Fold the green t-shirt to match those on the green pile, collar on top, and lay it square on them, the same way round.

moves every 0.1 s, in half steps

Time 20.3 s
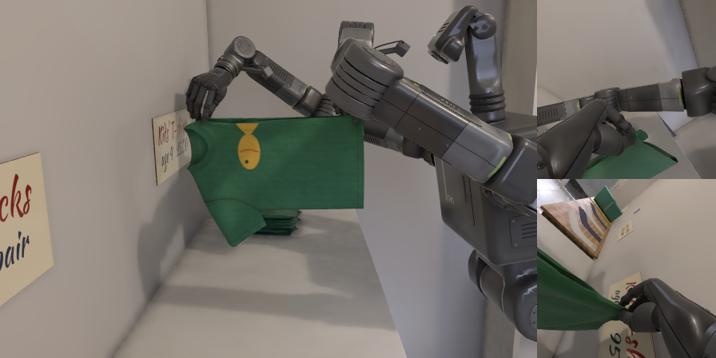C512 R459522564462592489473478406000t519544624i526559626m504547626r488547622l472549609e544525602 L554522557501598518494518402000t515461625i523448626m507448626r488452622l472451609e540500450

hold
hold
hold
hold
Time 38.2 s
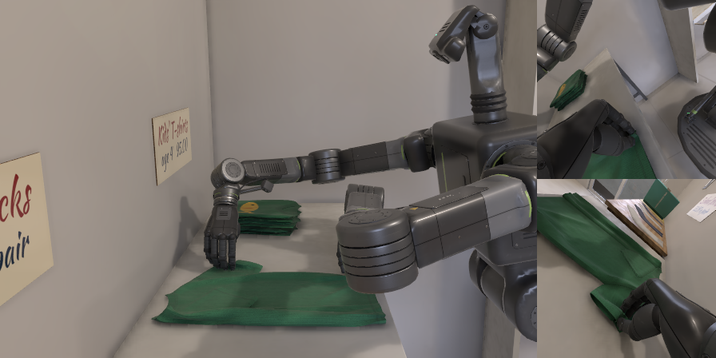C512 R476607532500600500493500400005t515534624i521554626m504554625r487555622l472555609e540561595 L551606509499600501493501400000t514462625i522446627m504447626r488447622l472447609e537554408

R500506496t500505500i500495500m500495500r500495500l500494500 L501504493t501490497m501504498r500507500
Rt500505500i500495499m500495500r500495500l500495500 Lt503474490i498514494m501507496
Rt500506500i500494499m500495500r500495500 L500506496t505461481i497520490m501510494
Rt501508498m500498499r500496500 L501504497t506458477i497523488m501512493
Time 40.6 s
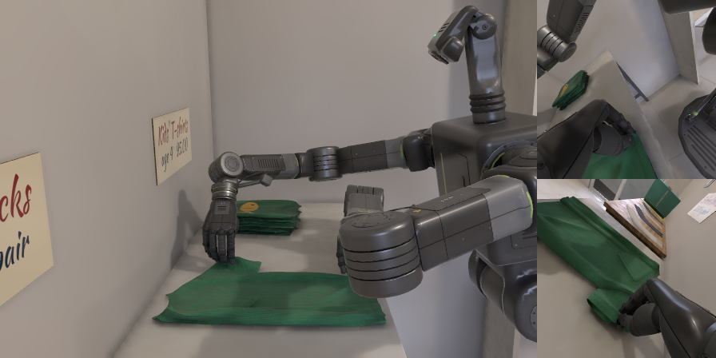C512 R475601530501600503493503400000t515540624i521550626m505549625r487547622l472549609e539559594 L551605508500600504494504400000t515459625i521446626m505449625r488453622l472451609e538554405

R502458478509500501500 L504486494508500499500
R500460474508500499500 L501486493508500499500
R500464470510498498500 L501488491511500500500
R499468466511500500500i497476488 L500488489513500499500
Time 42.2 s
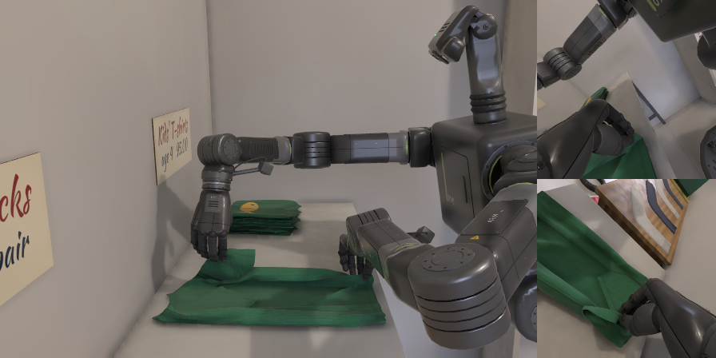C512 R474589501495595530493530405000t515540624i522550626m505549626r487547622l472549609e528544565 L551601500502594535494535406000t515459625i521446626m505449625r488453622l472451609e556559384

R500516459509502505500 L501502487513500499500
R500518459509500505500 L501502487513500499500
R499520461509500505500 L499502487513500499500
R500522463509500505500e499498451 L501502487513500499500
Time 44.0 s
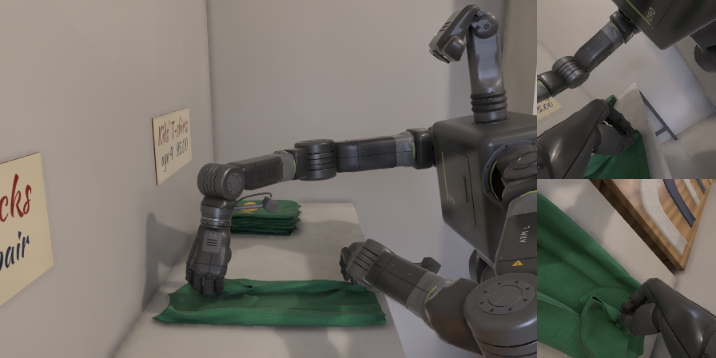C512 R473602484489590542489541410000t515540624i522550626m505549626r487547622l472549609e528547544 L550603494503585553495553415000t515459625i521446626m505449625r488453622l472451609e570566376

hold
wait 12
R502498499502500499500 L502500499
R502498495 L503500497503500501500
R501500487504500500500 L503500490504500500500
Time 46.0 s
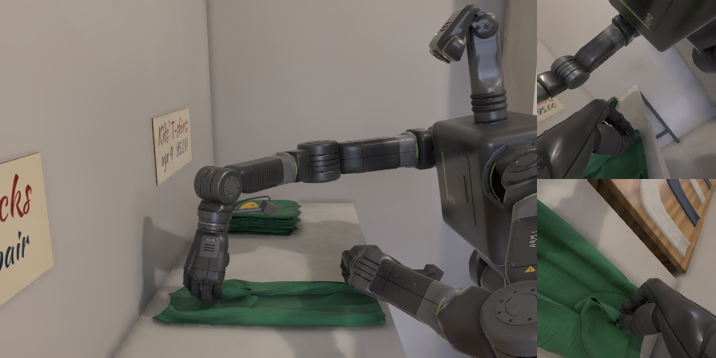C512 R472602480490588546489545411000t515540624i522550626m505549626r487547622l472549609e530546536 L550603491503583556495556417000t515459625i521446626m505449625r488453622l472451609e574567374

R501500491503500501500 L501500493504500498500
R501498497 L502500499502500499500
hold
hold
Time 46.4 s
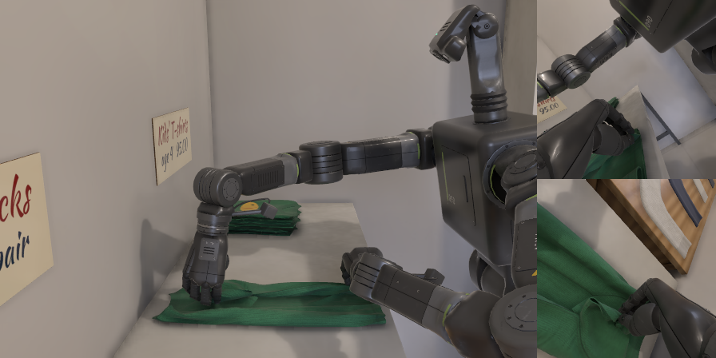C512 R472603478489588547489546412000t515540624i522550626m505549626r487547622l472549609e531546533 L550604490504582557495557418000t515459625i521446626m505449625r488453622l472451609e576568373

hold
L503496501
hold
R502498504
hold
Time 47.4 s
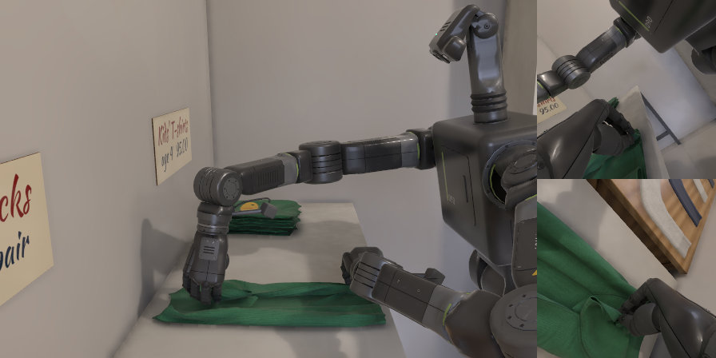C512 R472602479489588547489546412000t515541624i522550626m505549626r487547622l472549609e530546534 L550603490504582557495557418000t515459625i521446626m505449625r488453622l472451609e576568373

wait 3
R502498499497500499500 L503498501496500500500e491486499
R502496499494500500500t504531484i497482491m500492495r500503500l499503500 L502498499489500500500t505468483i498519491m500507496r500497500l500497500
R501496497487500501500t502510495i499501499m499506499r500511501l498511501 L501496497484500502500t502489494i500503497m499496499r500492500l499490501
R501494497484500502500t500488500i499515500m500514500r498524502l499518501 L501494497479500502500t500510499i499488499m499485500r499482500l500483500
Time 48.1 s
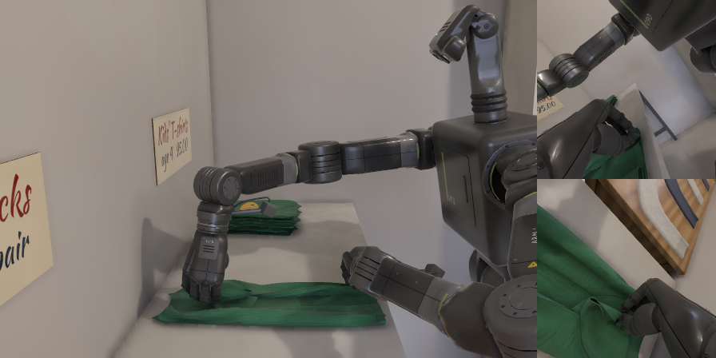C512 R472602478489589544489543410000t515541624i522552626m504551625r487551622l471553610e530547535 L550604489503585552495552415000t516458624i524446626m504447625r488450621l472447610e574564373

R502496495483500501500t500482501i499518500m500519501r500517501l501519500 L501494497477500501500t499517500i497486500m500485500r500486500l500485500
R502494495486500502500t501478502i499518499m501515500r501508499l502511499 L503494497477500501500t500520501i498486499m500486500l501492499
R502494495486500502500t500489501i500509500r501504498l502506499 L502496495479500502500t500511501i499493500m500494500r500493500l501493500
R502492495486500502500t500497500i500502500m500503500 L502496495482500503500t500503500i500498500m500499500
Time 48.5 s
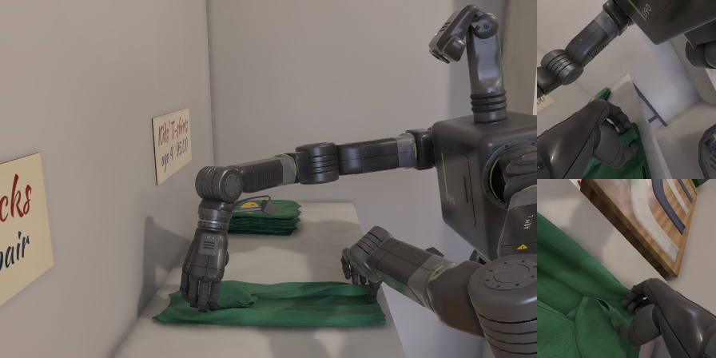C512 R472602476488593534489533406033t515522625i521571625m504569625r487567622l472571610e529548541 L550603487503592539495539408030t515476624i521431625m504431625r487435621l472432609e569559374

R502494495486500502500t500501500 L500498496484500502500t500499500r500496500
R502496495487500501500l500501500 L500498496485500500500
R502496495489500500500 L500498496485500500500i500501500
R502496495489500500500e497500510 L501496493486500502500
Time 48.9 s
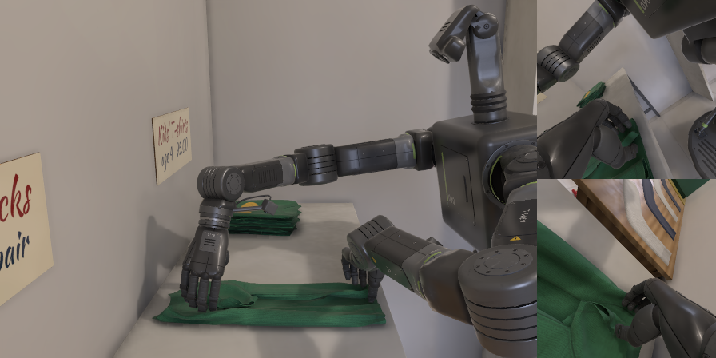C512 R472601475488596526488525404032t515523625i521570626m504570626r487570621l473572609e529550544 L550603486502596529495529405029t515475624i521431625m504432625r487431622l473429610e567556375

R502494495490500502500 L502496495488500503500
R500494494490500502500 L502496495490500502500
R501494493492500501500e499494503 L502498495492500501500
R502496495493500499500e501492502 L501498493492500501500
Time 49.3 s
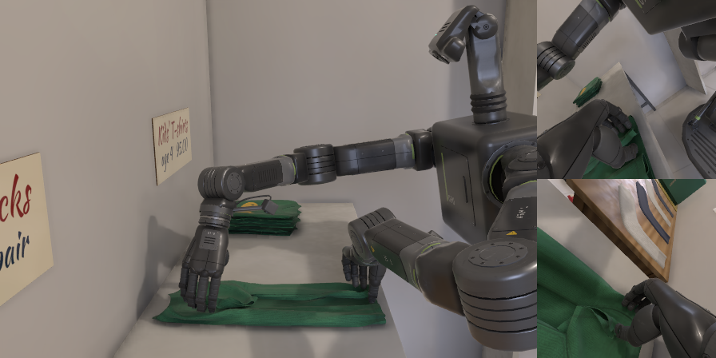C512 R472601473488597520488518402032t515523625i521570626m504570626r487570621l473572609e528550546 L550603484501597522494522403028t515475624i521432625m504432625r487431622l473429610e565554376

R502494495494500500500e499494503 L501498493492500501500
R500494496492500501500 L501498493494500500500
R500494496 L501498493493500499500e497488499
R502494495494500500500 L501496493494500500500
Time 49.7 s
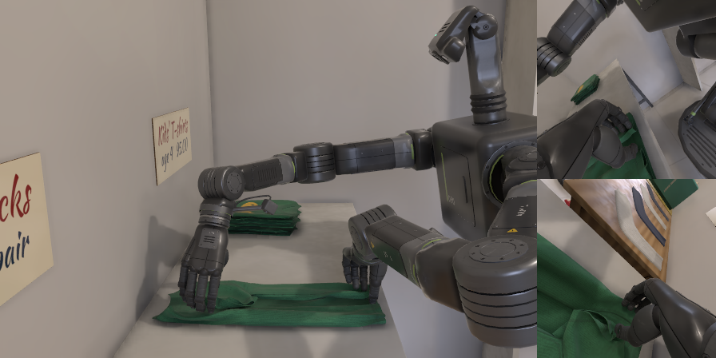C512 R471600472487598516488514402032t515523625i521570626m504570626r487570621l473572609e528549547 L550603482501598518494518402028t515475624i521432625m504432625r487431622l473429610e565553376

R503494492494500500500 L500496494494500500500
R502496495494500500500 L501496493
R502494495 L501496493496500500500
R502494495498500501500 L501496493
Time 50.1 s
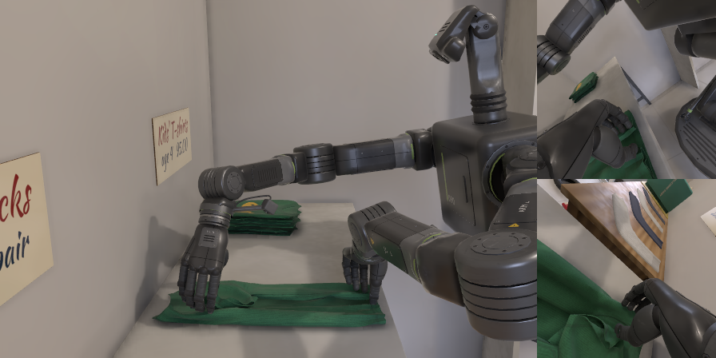C512 R472600470487598512488511401032t515523625i521570626m504570626r487570621l473572609e528550547 L550603480501599515494515401028t515475624i521432625m504432625r487431622l473429610e565551375

R502494495498500501500 L500498496
R501496497 L501498497
L502498499
hold
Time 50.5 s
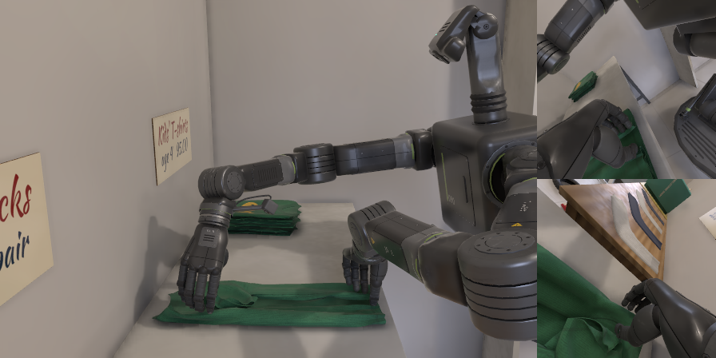C512 R472599469487599511488510401032t515523625i521570626m504570626r487570621l473572609e528549546 L550603479501599514494514401028t515475624i521432625m504432625r487431622l473429610e566551375

hold
R504482505497502499500 L503488501498498501500
R508466508496504500500 L502476499496498502500
R517446515493510499500 L503462497494494500500
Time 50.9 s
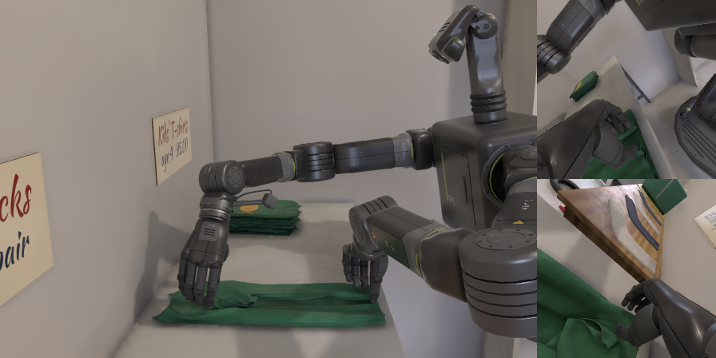C512 R472596469488599510487508401032t515523625i521570626m504570626r487570621l473572609e528549548 L550600479501599513495513401028t515475624i521432625m504432625r487431622l473429610e566550375

R530440525490514497500 L503458492491492499500
R546446537488520496500 L502464488493490499500
R558464545490524496500e507482595 L501476487494490500500
R566478551492524497500 L499486487496492500500
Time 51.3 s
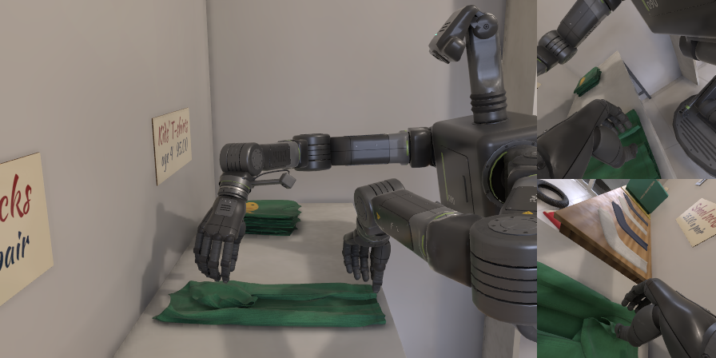C512 R481587476491599505473502404032t515523625i521570626m504570626r487570621l473572609e528545563 L550594476500600508502508400028t515475624i521432625m504432625r487431622l473429610e567546374

R568484550492524497500 L498488486496492500500
R570490549494524496500 L498492486497492499500
R569490547493524494500 L498492486497492499500
R572492544494524496500 L498494486497492499500
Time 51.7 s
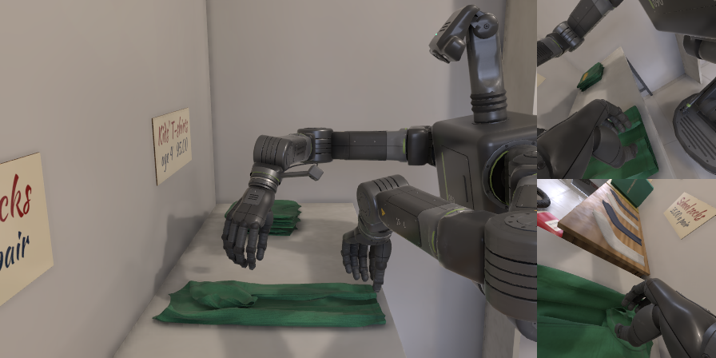C512 R494585486493600501458498409032t515523625i521570626m504570626r487570621l473572609e531543580 L549593473501600506507506400028t515475624i521432625m504432625r487431622l473429610e570545372

R573494541496524495500e523490560 L498494486496492500500
R576498538496524495500e521488550 L499494487496492502500
R577500535498526494500 L499494487496492502500
R578504531498526494500 L498496486496490500500
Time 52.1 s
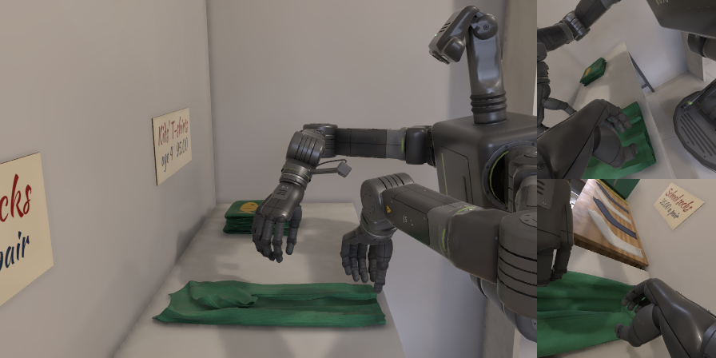C512 R509585493496600500443497418032t515523625i521570626m504570626r487570621l473572609e535542590 L549592470500600504513504401028t515475624i521432625m504432625r487431622l473429610e573545370

R578502526498524494500 L497496486494490500500
R580506526500524494500 L497496488494490500500
R578508522500524496500 L498496490496490500500
R565510516500520496500 L499496492496490500500
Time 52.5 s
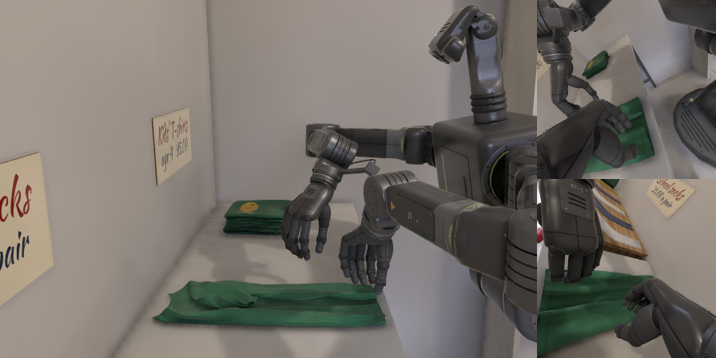C512 R524587497499600499431499428032t515523625i521570626m504570626r487570621l473572609e538542595 L548592467501600501520501402028t515475624i521432625m504432625r487431622l473429610e575544369

R549508510500514496500 L500498494
R526504506501508497500 L501498497
R512500504
hold
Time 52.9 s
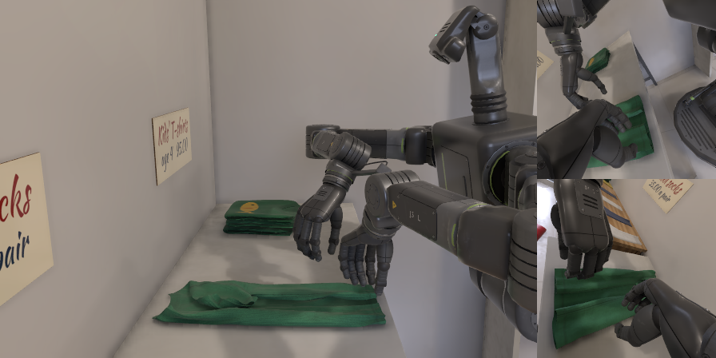C512 R528588498500600500427500432032t515523625i521570626m504570626r487570621l473572609e538543595 L548592466500600500521500402028t515475624i521432625m504432625r487431622l473429610e575544369

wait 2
L501498502
L496498502 B498500500
L490498502 B495500500
L486498502 B491500500
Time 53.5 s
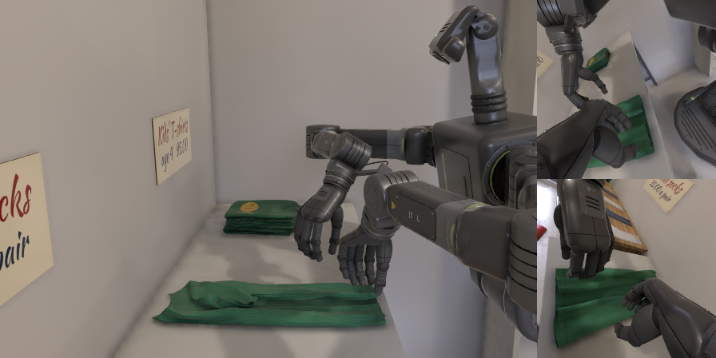C512 R529588498500600500427500431032t515523625i521570626m504570626r487570621l473572609e538543595 L547592466501600500521500402028t515475624i521432625m504432625r487431622l473429610e576544369

L481496501 B489500500
L477496501e488494507 B487500500
L472498501 B486500500
L468500500 B485500500
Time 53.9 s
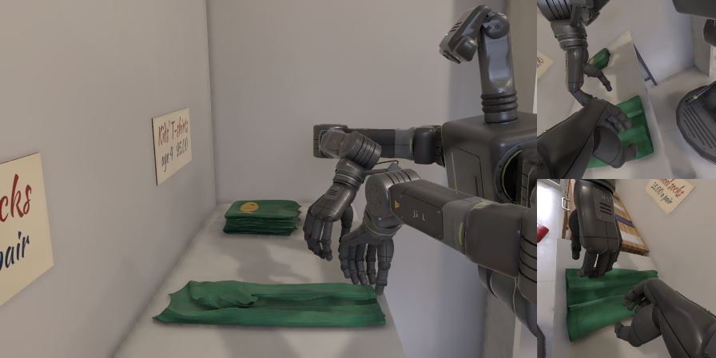C512 R534588498500600500427500431032t515523625i521570626m504570626r487570621l473572609e544543595 L548591466500600500521500402028t515475624i521432625m504432625r487431622l473429610e579543370

L468500502500498500500 B485500500
L468498502 B485500500
L468498502 B485500500
L472498501 B486500500
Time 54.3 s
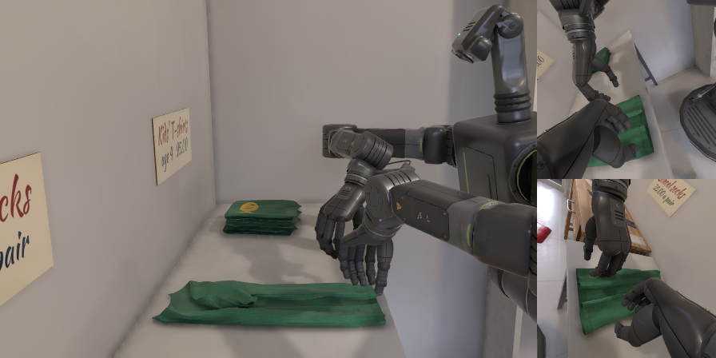C512 R541588499500600500427500431032t515523625i521570626m504570626r487570621l473572609e550543595 L548592466501600500522500402028t515475624i521432625m504432625r487431622l473429610e582543372

L475498502 B488500500
L479498502 B490500500
L484498502 B493500500
L492498501 B495500500
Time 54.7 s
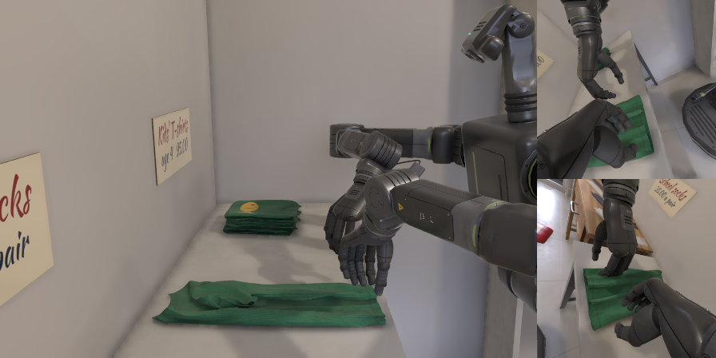C512 R545588499500600500427500431032t515523625i521570626m504570626r487570621l473572609e554543595 L548592466501600500522500402028t515475624i521432625m504432625r487431622l473429610e585544373

hold
L500498500
hold
hold
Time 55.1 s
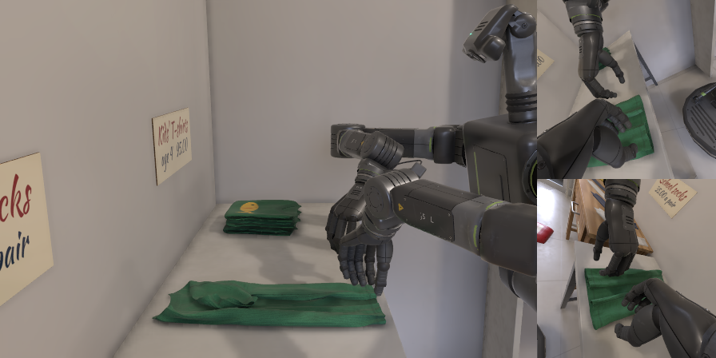C512 R545588499500600500427500431032t515523625i521570626m504570626r487570621l473572609e555543595 L548592466501600500522500402028t515475624i521432625m504432625r487431622l473429610e585544373

hold
R504502500 L503500501500494500500
R506506500500502500500 L502502499500486500500
R507514497500504500500 L503508497500478500500
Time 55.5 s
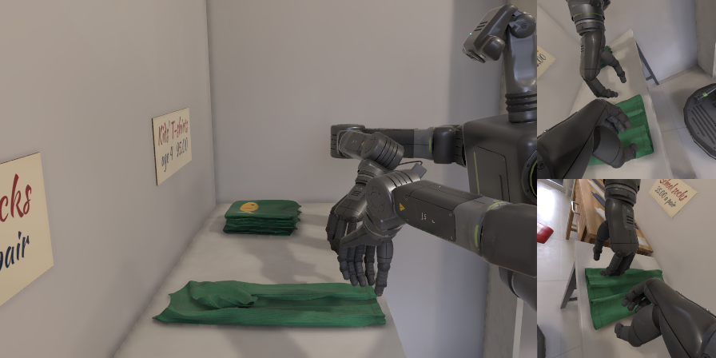C512 R546588498500600500427500432032t515523625i521570626m504570626r487570621l473572609e555543595 L548592466501600500526500403028t515475624i521432625m504432625r487431622l473429610e586544373

R509518496500506500500 L505512496501472502500
R511526495500506500500 L505516496501468502500
R511530495500506500500 L504520494500466500500
R509534496500506500500 L503524497500468500500
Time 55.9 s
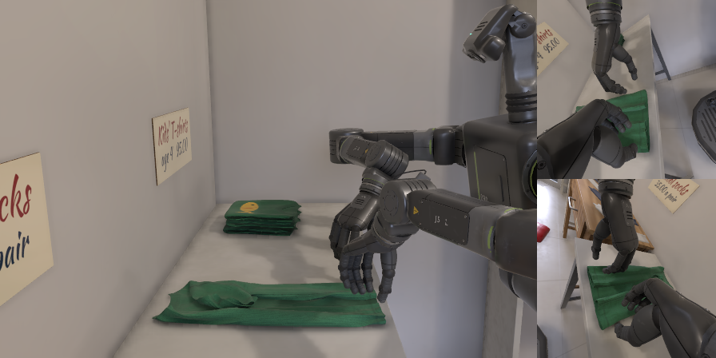C512 R547593497500600500424500435032t515523625i521570626m504570626r487570621l473572609e554547593 L548595465500600500545500411028t515475624i521432625m504432625r487431622l473429610e588545371

R509538496500506500500 L504528498498472501500
R508540499500506500500 L504532500498476501500
R506540500 L504532500500482500500
R504532500 L503528501500488500500
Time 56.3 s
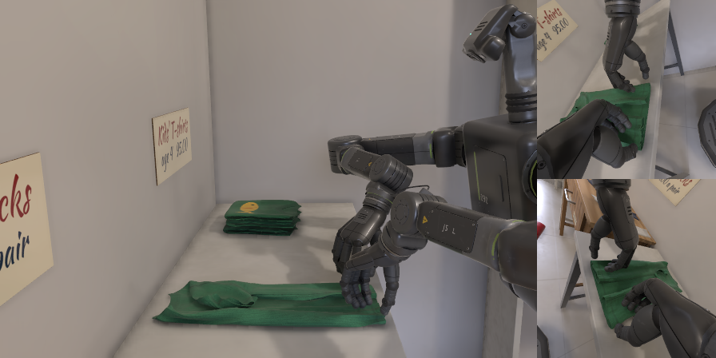C512 R549601497500600500422501437032t515523625i521570626m504570626r487570621l473572609e554552591 L548602464500600500559500419028t515475624i521432625m504432625r487431622l473429610e589548371

R502524499500502500500 L501520502500492500500
hold
R501504502
L503498501
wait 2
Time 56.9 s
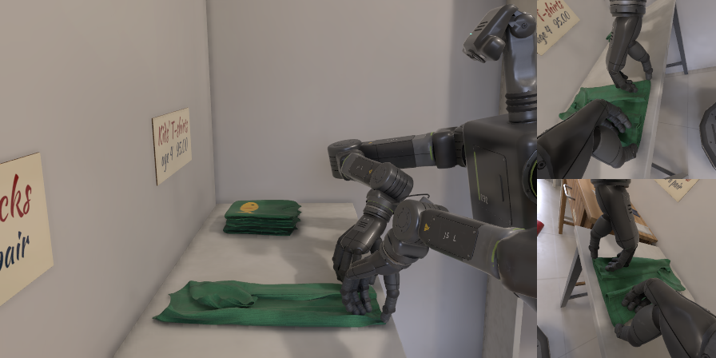C512 R549605497501600500422501438032t515523625i521570626m504570626r487570621l473572609e554555590 L548605464500600500562500422028t515475624i521432625m504432625r487431622l473429610e589549371

R503500501m500499500
R503502501m500499499 L501502502
R503504501 L501504502
R501506502 L503506501
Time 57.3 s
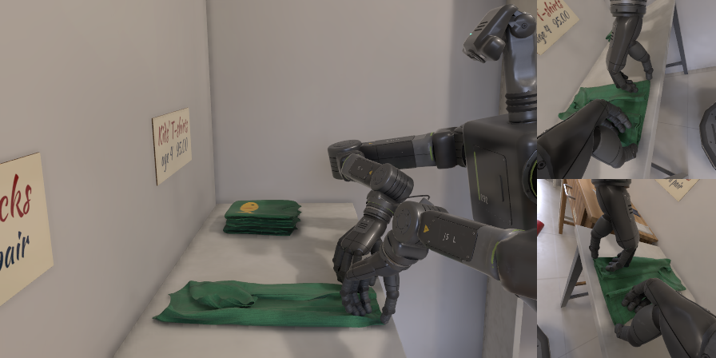C512 R549605497501600500422501438031t515523625i521570626m504569625r487570621l473572609e554555590 L548605465500600500562500422028t515475624i521432625m504432625r487431622l473429610e589549371

R501506502 L503504501
R501506502m500501501 L503506501
R503506501
L503504501
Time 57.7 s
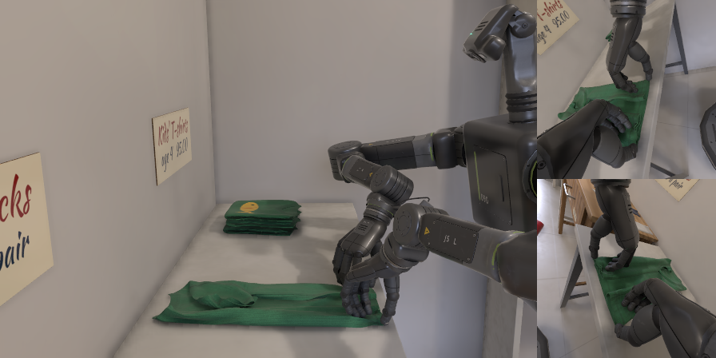C512 R549606497500600500422500438031t515523625i521570625m504569625r487570621l473572609e554556590 L548606465500600500562500422028t515475624i521432625m504432625r487431621l473429610e589550371

R503504501500500500500
Rm500502501 L503504501i500499500
R503506501 Lt500500501m500499501
hold
Ri500501500m500503501
Lt500499500
Li500498501m500498501
Rm500504501
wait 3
R501504502t500502500m500502501r500499500 Lt500498499i501500500m500499501r500501500l500501500
R501504502500500500500t500506500i500496500m500497501r500495500l500496500 L501504502t500494500i500505500m500504501r500505500l500505500
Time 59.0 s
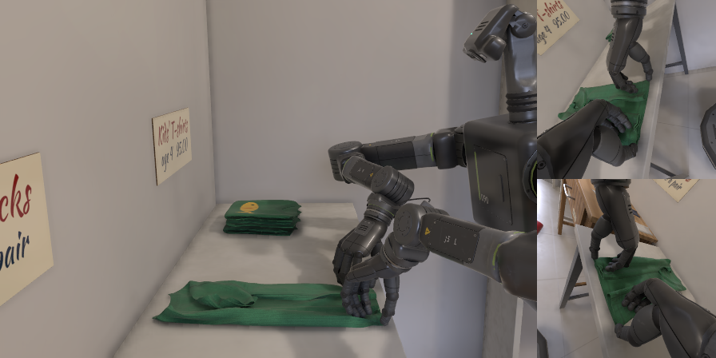C512 R549606496500600500421499438031t515524625i521570625m504570625r487570621l473572609e554556591 L548606465500600500562500422027t515474625i521432625m504432625r487432621l473429610e589550371

R501504502499500503500m500496501
R501504502499500503500t500506500i500496500m500496500r500495500l500495500 L501504502i500505500m500505500r500505500l500505500
R501506502t500505500i500495500m500495500r500495500l500495500 L501504502t500495500i500506500m500505500r500505500l500506500
R500506500500500500500t500505500m500495500r500495500l500495500 L501504502t500494500i500506500m500505500r500505500l500506500
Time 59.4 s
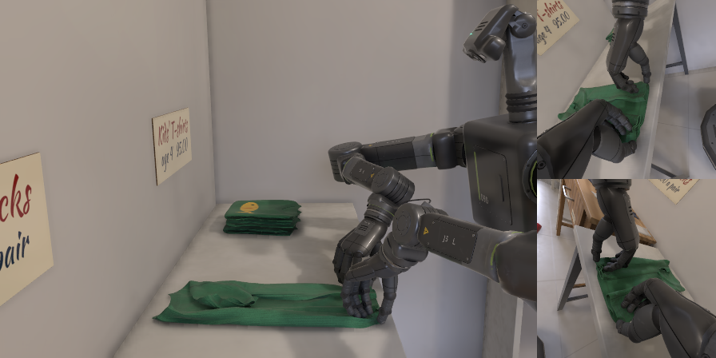C512 R548606496498600498422497438021t515530625i521566625m504565625r487565621l473568609e554557591 L548606465500600501562501422017t515469625i521437626m504437625r487437622l473435610e588550372

R500504500t500505500i500495500r500495500l500494500 L499504503i500506499m500504500r500505500l500506499
R500504500t500505500i500495500m500496500r500495500l500494500 Lt500494499i500507499m500505500r500505500l500506499
R500506500t500505499i500495500m500496500r500495500l500494500 L501504502t500493499m500504500r500505500l500506500
R500506500t500506500i500495500m500496501r500495500l500494500 L501504502i500505500m500504500r500505500
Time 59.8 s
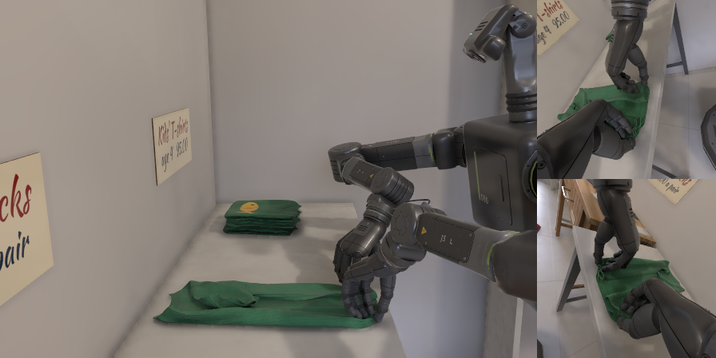C512 R548606496497600498422497438010t515535625i521561626m504560625r487558621l472560610e554557590 L548606466500600500562500421006t515464625i521443625m504443625r487443622l472442609e588550372

Ri500494500m500496501r500495500l500494500 L499504503t500494500i500505500m500504501r500505500l500505500
R501506502t500505500i500494500m500495500r500495500l500494500 Lt500494500i500506500m500504501r500506500l500506500
R501506502t500507500i500493500m500495500r500495500l500494500 L499504503t500497499i500507499m500505500r500506500
R501506502t500508499m500495500r500495500l500495500 Li500507498m500506499
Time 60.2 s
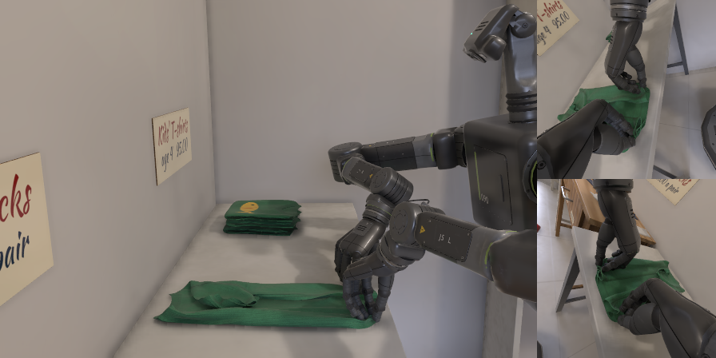C512 R547606495497600498422496438002t515538625i521557626m504555625r487552622l472553610e554557590 L547606466500600500562500421001t515463626i521447626m504447626r487449622l472449610e587550373

Ri500498499m500495500r500495500 Lm500506499
R503506501t500503498m500494499 Lt502484495i499507497m500503498
R503504501t500508497i500493498m500498499 Lt504468488i498513495m501505497
Rt501523491i499484495m501495497 Lt506456478i497519490m501509494
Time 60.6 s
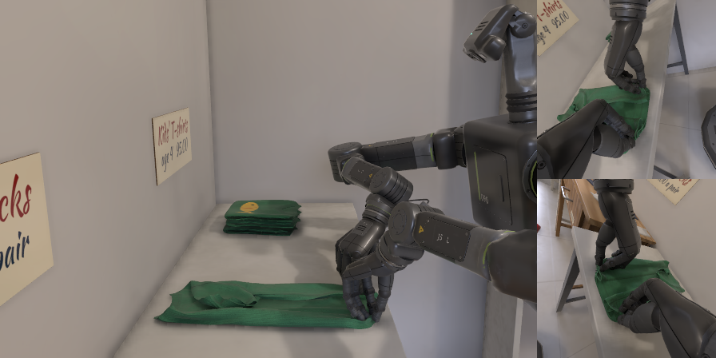C512 R547606495497600498422497438000t515539626i521555627m504551626r487547622l472549610e554557590 L547606466500600500562500421000t514463625i522451625m504450625r487453622l472451609e586550373

Rt504536483i498477491m501492495 Lt507456476i496521489
Rt505543477i497474488m501490494 Lt507458477m501511494
Rt505543476
hold
hold
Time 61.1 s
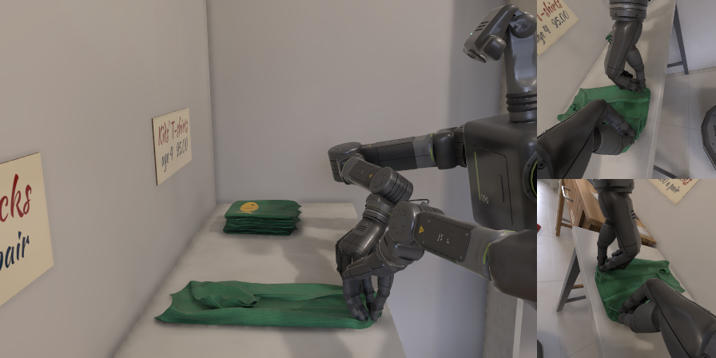C512 R547606495498600498422497438000t515540626i521554627m505551625r487547622l472549610e554557590 L547606466500600500562500422000t513459625i522451625m505448625r487453622l472451609e586550373

R501496502 L500496500
R499486503501500497500 L500486500
R497472503503500497500 L496472502
R496460502503500497500 L494462502
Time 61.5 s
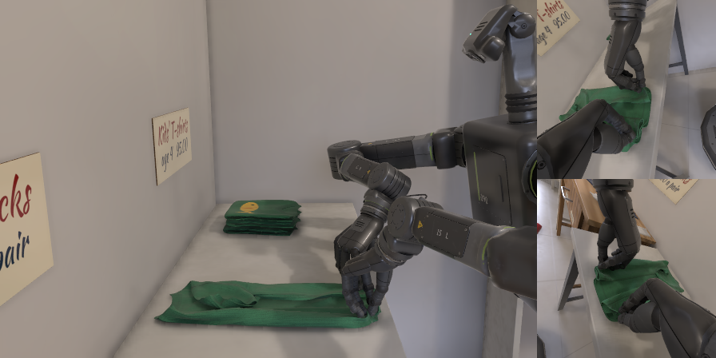C512 R546603495499600499421499438000t516540625i521554627m505551625r487547622l472549610e554555590 L546603466501600500562500422000t513455624i521455624m505445626r487453622l472451609e586549373

R496454502 L493454503499500503500
R494454500 L492454501t507465479
R488456503502500499500 L488456503
R486458503 L484458502
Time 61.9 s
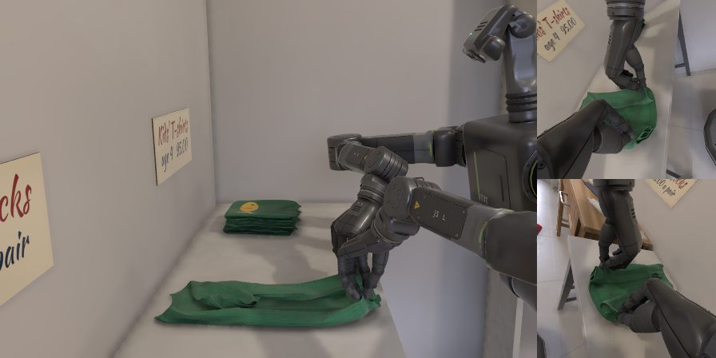C512 R545595495500600501421500438000t516540625i521554627m505551625r487547622l472549610e553550590 L544595466500600500562500422000t513454623i522455624m505445627r487453622l472451609e585546373

R484458502 L480458504500498500500
R484460502e500470504 L479460502
R486468503 L482468503500498500500
R490476502 L488476503
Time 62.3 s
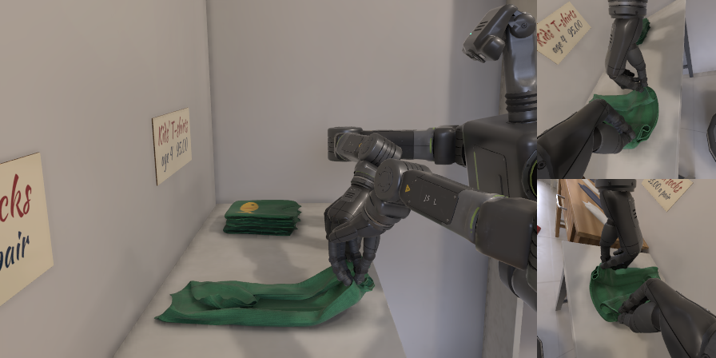C512 R542588496500600501422501438000t516540625i521554627m505551625r487547622l472549610e552544590 L541588466500600500563500422000t513454623i522455624m505445627r487453622l472451609e583543374

L494486500
R498494501 L498494501
hold
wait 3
R495490504 L496490502500498500500
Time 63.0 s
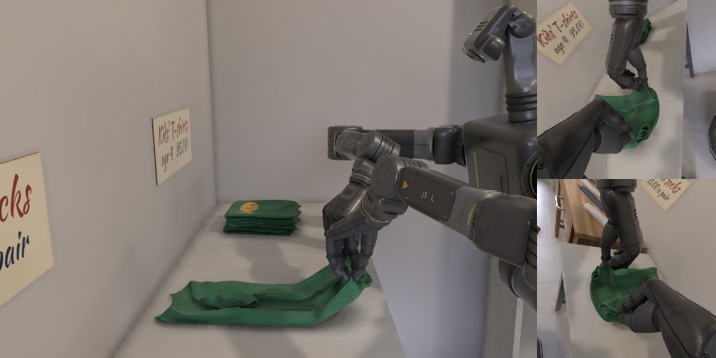C512 R541587496500600501422501438000t516540625i521554627m505551625r487547622l472549610e552543590 L539587466500600500563500422000t513454623i522455624m505445627r487453622l472451609e583543374

R487478505 L487478499
R474464506 L476464499
R466456507 L466454497500498500500
R460452508 L460452497e485476511
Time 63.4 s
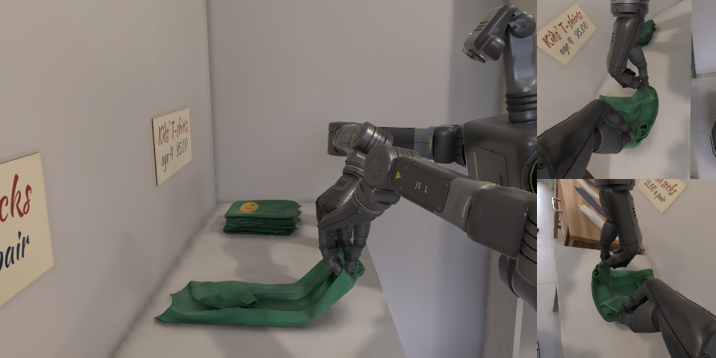C512 R536581496500600501422501438000t516540625i521554627m505551625r487547622l472549610e553541591 L535581466500600500564500423000t513454623i522455624m505445627r487453622l472451609e581541376

R458454509 L456454499500498500500
R454456508 L454458499500496500500
R452462509 L452462500
R447466509e501482497 L448466500499496503500
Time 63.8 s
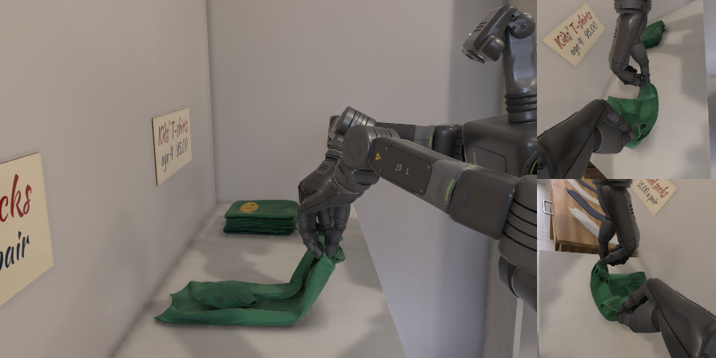C512 R527573498500600501422501438000t516540625i521554627m505551625r487547622l472549610e553537591 L526573465500600500566500425000t513454623i522455624m505445627r487453622l472451609e577537378

R445472509 L446470501
R443476508 L444474501
R445478508498502501500 L442478502500498500500
R444480506 L442480502500496500500
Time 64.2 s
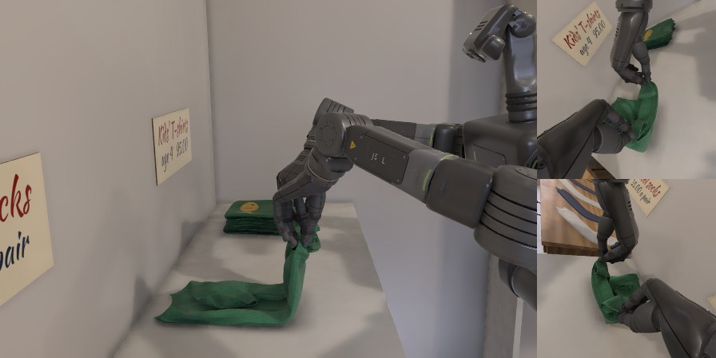C512 R516569499501600501421501438000t516540625i521554627m505551625r487547622l472549610e553535590 L515568465500600500566500425000t513454623i522455624m505445627r487453622l472451609e572535383

R442482507 L442482502
R440486507500502500500 L441484503501496502500
R440490507 L441490503
R440496507 L438496502501496502500e474494530
